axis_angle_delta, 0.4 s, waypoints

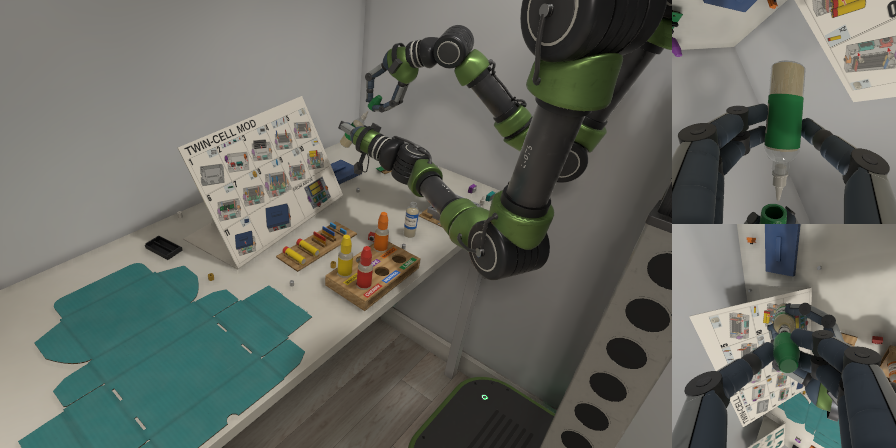R 593 -27 1121, 47 18 -86, -86 -12 -50, 12, tips 0 -15 144, 12 15 146, -12 13 146. L 634 -7 1039, 83 -53 -17, 54 72 44, 25, tips 0 22 145, 12 -21 146, -12 -20 146. Base. Camera -121 891 1545, 55 -61 -57, -73 -69 3

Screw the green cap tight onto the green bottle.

right position: 0.9 0.5 -1.4; rotation: -0.16 0.97 0.16 3.2; gripper: 0.0; thumb: 0.0 1.7 -0.7; index: 0.0 -1.5 -0.6; middle: 0.0 -1.6 -0.7
left position: 0.0 0.0 0.0; gripper: 1.0; thumb: 0.0 -1.5 -0.5; index: 0.0 1.4 -0.5; middle: 0.0 1.1 -0.3
base: 0.0 -0.1 0.0
